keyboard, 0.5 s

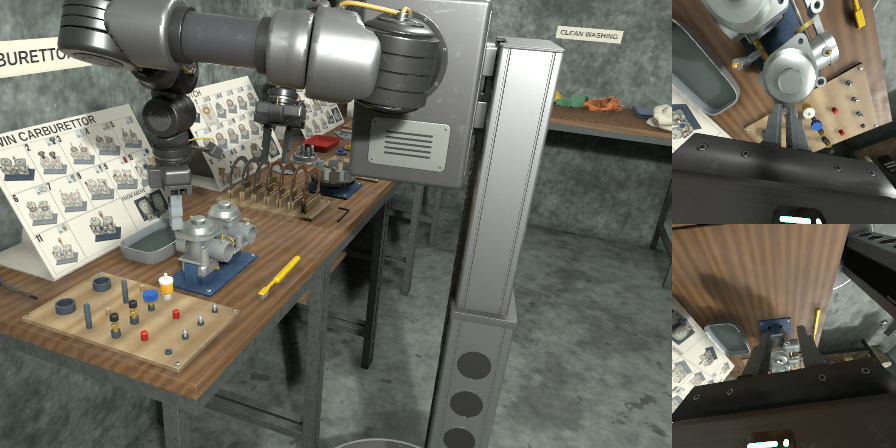R -118 379 1249, -8 94 -33, 97 0 -23, 36. L -281 441 983, 0 100 0, 41 0 -91, 8. Base. Camera 1428, 3 40 92, 100 -6 0

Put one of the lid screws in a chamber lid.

L> d1 f3 w1 x8
